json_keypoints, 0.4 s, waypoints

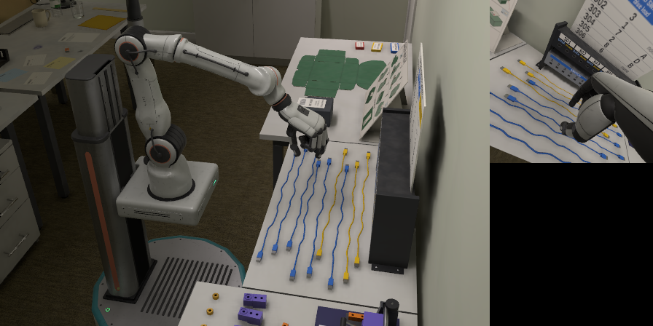R 539 32 163, 1 2 -100, 100 -3 1, 27, tips 21 33 176, 22 100 178, 9 62 106, -14 57 94, -31 55 85. Base. Camera 720 -1508 1144, -21 81 -55, 97 23 -3
{"arm": {"points": [537.3, 28.7, 283.2, 515.2, 32.3, 163.0, 562.2, 30.9, 163.5], "thumb": [21.4, 32.6, 176.4], "index": [21.6, 99.7, 177.8], "middle": [9.0, 62.0, 105.8], "ring": [-14.0, 57.2, 94.0], "little": [-30.6, 55.0, 84.7]}, "base": [0.0, 0.0, 0.000]}

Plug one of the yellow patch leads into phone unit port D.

{"arm": {"points": [563.4, 173.2, 259.1, 542.2, 179.7, 138.8, 589.1, 177.9, 139.6], "thumb": [21.4, 32.5, 176.4], "index": [21.3, 100.2, 177.8], "middle": [9.2, 61.7, 105.7], "ring": [-14.2, 57.2, 93.8], "little": [-30.3, 54.9, 84.6]}}
